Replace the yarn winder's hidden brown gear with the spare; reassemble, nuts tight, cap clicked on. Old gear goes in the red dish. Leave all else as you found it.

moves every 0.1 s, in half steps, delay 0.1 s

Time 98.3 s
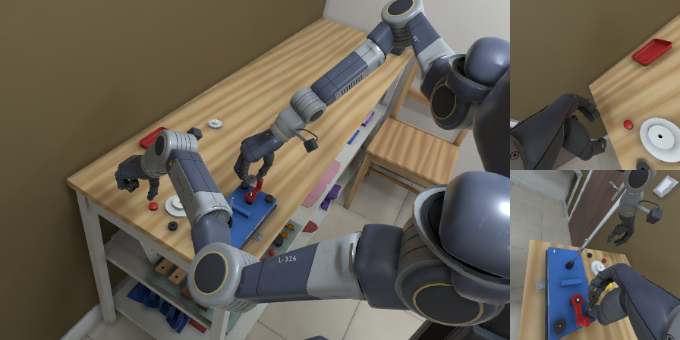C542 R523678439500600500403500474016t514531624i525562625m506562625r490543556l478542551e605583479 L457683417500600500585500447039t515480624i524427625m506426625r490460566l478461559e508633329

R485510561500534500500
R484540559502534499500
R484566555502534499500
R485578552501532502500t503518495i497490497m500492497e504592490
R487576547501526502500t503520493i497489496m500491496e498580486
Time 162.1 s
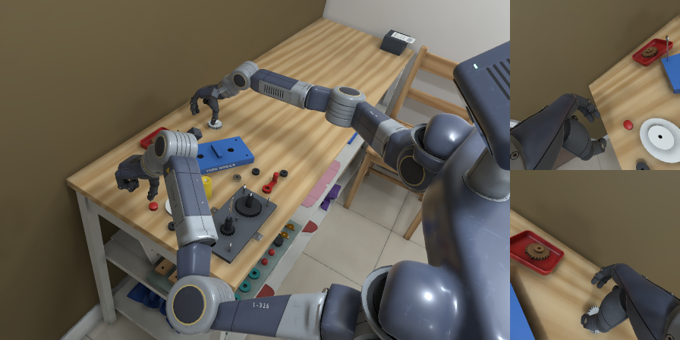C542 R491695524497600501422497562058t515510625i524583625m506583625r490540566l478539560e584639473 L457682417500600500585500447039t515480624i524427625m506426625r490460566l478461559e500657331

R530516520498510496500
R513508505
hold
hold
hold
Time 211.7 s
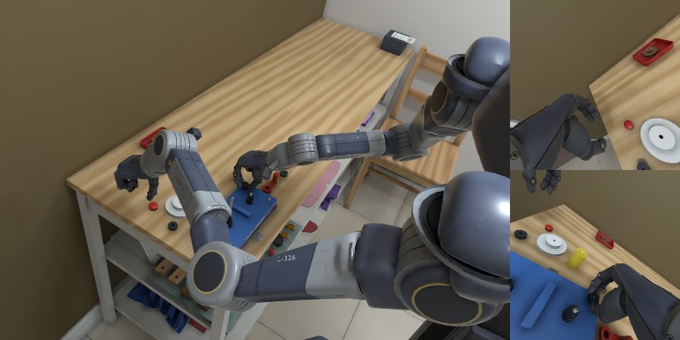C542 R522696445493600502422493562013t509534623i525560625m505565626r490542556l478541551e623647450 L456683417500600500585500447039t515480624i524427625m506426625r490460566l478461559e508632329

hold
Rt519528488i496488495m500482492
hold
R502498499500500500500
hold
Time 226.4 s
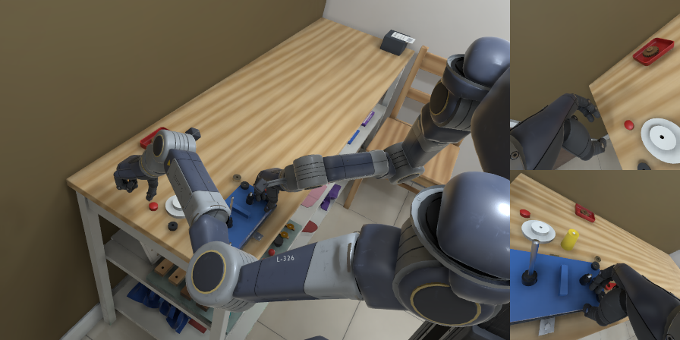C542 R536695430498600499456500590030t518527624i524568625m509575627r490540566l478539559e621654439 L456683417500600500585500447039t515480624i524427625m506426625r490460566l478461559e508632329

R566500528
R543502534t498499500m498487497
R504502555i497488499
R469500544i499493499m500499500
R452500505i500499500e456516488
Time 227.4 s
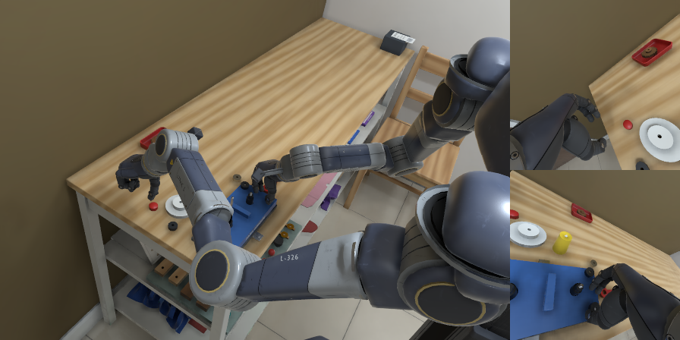C542 R536695436500600499457501590029t516524625i524568625m506568625r490540566l478539559e620653442 L456683417500600500585500447039t515480624i524427625m506426625r490460566l478461559e508632330

R526498495t501503500
Rt496499500
hold
Rt497498500
R491500480
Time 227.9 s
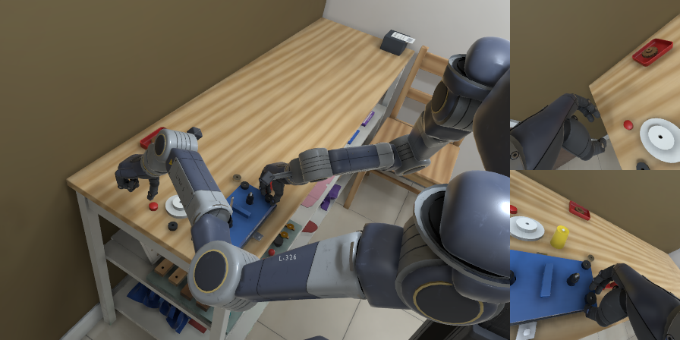C542 R539695436500600499457500590027t516526624i524568625m506568625r490540566l478539559e623652443 L457683417500600500585500447039t515480624i524427625m506426625r490460566l478461559e508632329

R479498455
R493498464
R525500492
R548500515m499492498
R561502520m498488497
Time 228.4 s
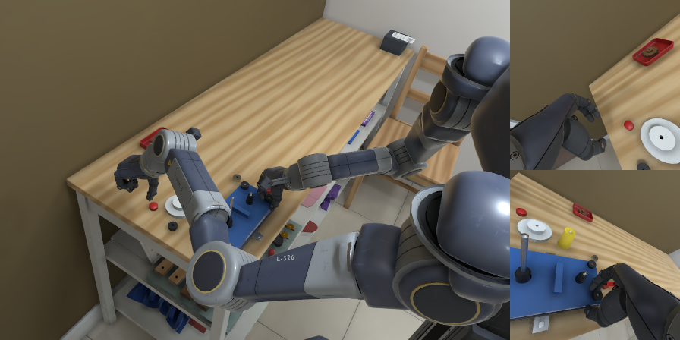C542 R540694432499600500457499590035t515525624i525572626m507577627r490540566l478539559e623652443 L456683417500600500585500447039t515480624i524427625m506426625r490460566l478461559e508632329

R542502532m499486497
R503504553i497489498m500496499
R469500544m500501501
R454498504i500499500m500503501
R450500480m500503501e446522480
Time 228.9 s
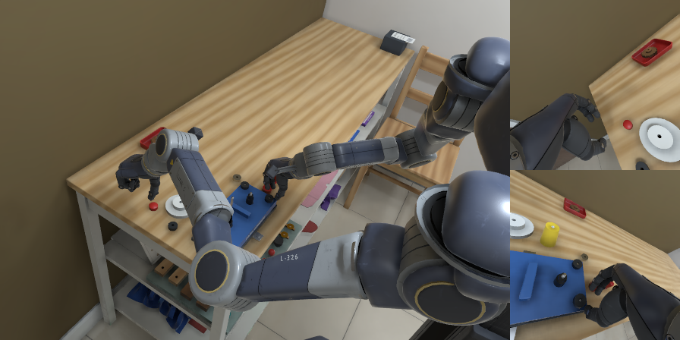C542 R539695441500600499457501590028t510524624i523567625m506567625r490540566l478539559e624651445 L457683417500600500585500447039t515480624i524427625m506426625r490460566l478461559e508632330

R445500473e444518480
R465500454t515503501
R501504432t521506502
R531504450t515504501
R547498493t502501500
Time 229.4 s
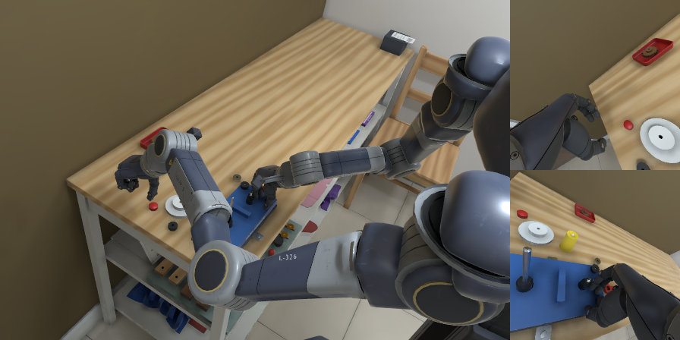C542 R535695430500600499457500590028t519526625i524568625m506570626r490540566l478539559e618654440 L456683417500600500585500447039t515480624i524427625m506426625r490460566l478461559e508632330

R556498520t497499500
R567500530t495499500m498493498
R553502547m495486497
R519508570i498499500m496481495
R482510554i497497500m498494498
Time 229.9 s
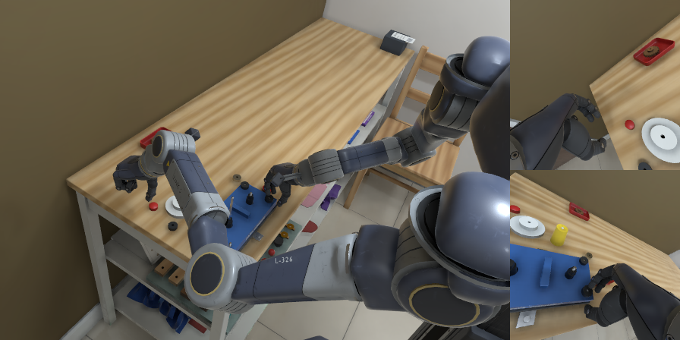C542 R544694439499600500456500590027t515525625i524568625m507566625r490540566l478539559e628647448 L457682417500600500585500447039t515480624i524427625m506426625r490460566l478461559e508632329

R456502510m500501500e456518488
R448500479i499500500m501504502e442522481
R444498472
R473498472t514504501
R523504477t520506501
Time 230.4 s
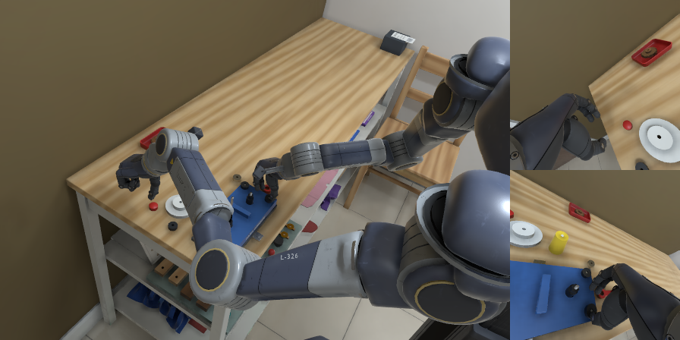C542 R534694437501600499457501590030t504523624i523568626m507568626r490540566l478539559e617652444 L457682417500600500585500447039t515480624i524427625m506426625r490460566l478461559e508632330

R538506486501476502500t518504501
R523506492501436502500t514499501
R510506493500412500500t509495501e548404597
R507508495500404500500t505493502e532388595
R507506495500428500500t502490502
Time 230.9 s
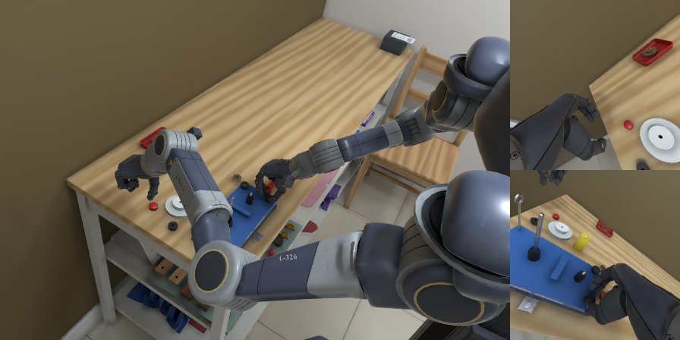C542 R538695436500600500414500551024t523529624i523568626m507568626r490540566l478539559e629633463 L457683417500600500585500447039t515480624i524427625m506426625r490460566l478461559e508632330

R506500498498470501500t497493501
Rt493498500
Rt493501500
Rt495502500
hold
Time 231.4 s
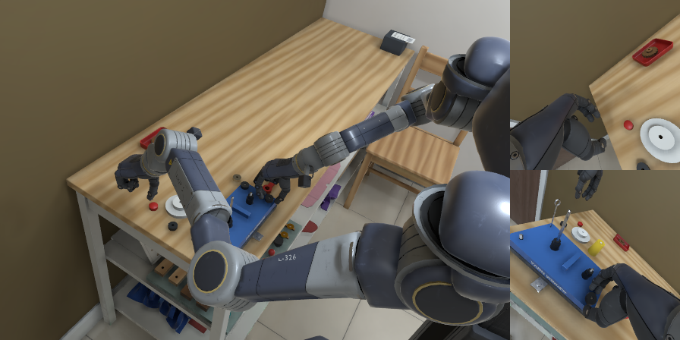C542 R539695436500600499408500539028t516525625i523568626m507568626r490540566l478539559e630628466 L457682417500600500585500447039t515480624i524427625m506426625r490460566l478461559e508632329

hold
R500500500t499500500
hold
R501500497502498499500
hold
R501500497500500500500
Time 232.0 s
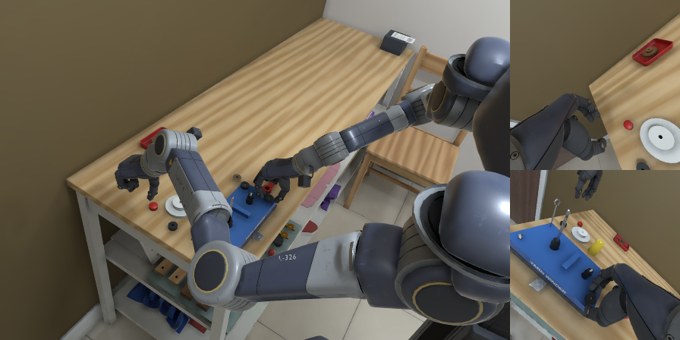C542 R539695436500600500408500538028t515525625i523568626m507568626r490540566l478539559e630628466 L457683417500600500585500447039t515480624i524427625m506426625r490460566l478461559e508632330

R501500497501500502500t500506500i500495500m500494500
R500502496505500507500
R501504493509500511500i500494500m500494500
R502502495508500508500t500500499i500494500m500494500
Ri500494500m500499500
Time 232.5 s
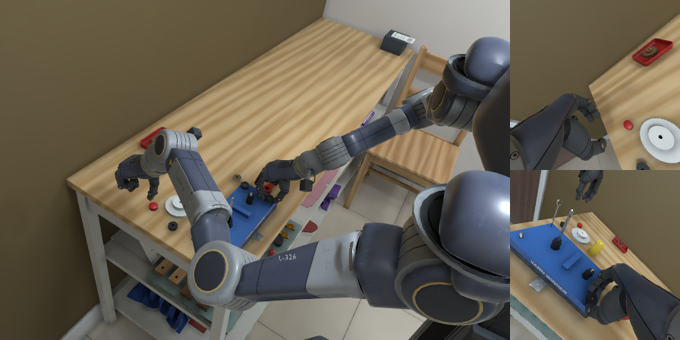C542 R538696436495600504408494538020t514529625i523563626m507563626r490540566l478539559e632631463 L457682417500600500585500447039t515480624i524427625m506426625r490460566l478461559e508632330

Rt501509498i500497499m499495498
Rt503521494i499493497m499491495r500500498l501501498
Rt504531489i498489495m499487493r500500497
R501500497500504500500i498488495r500500497l501501497
R501500497498518501500i497487495m499486494r500500497
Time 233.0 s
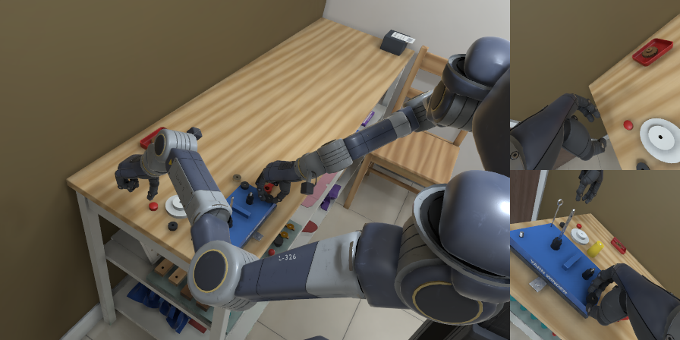C542 R539696435495600504408494539016t514531624i524561625m506561625r490540564l479540558e632631463 L457682418500600500585500447039t515480624i524427625m506426625r490460566l478461559e508632330

R501500497499532503500t505524492i498489496m500488495r500500497l500500498
R501500497499538503500t506527490i498488496m500487494r500500497l500500498
R503500497498538501500t508528489i498487495m500486493r500500497l500500498
R503500497498538501500m499485493l500501498
R501500497498538501500t510527489m498484492r500501497l500501498
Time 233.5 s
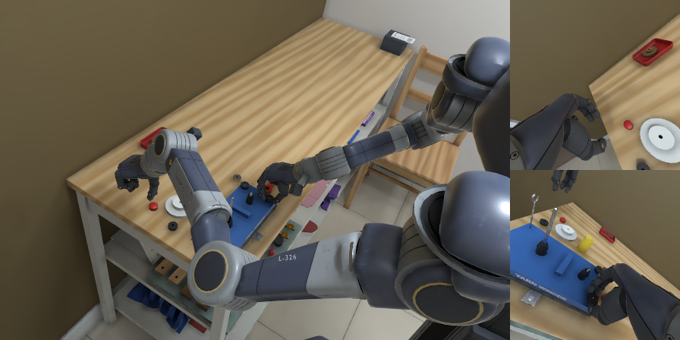C542 R539696435495600504424493565015t510532624i525560625m507563626r490540560l479540554e631643452 L457683417500600500585500447039t515480624i524427625m506426625r490460566l478461559e508632330

R501500497498538501500
R503500497499540503500t512527490i497489496m498482492l500501498
R504500498501540502500r499501499
R504500500500534500500
R506500499497520499500t510525490m499479490r500501499l500500499
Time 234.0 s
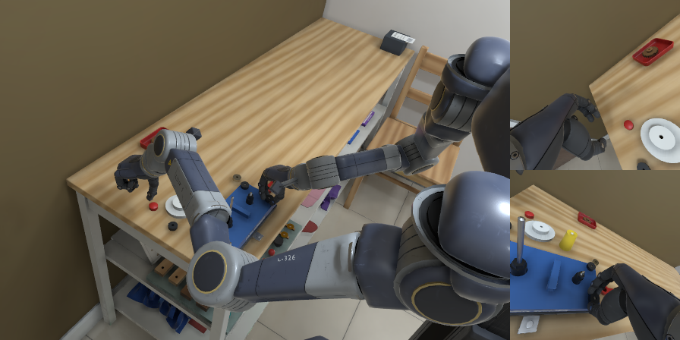C542 R538696435494600505452493587014t512533623i524558624m507565626r490541557l478542551e626654439 L456683417500600500585500447039t515480624i524427625m506426625r490460566l478461559e508632329

R507500501500508500500
hold
R506500499t511525490r499502499
R502498499500500500500
hold
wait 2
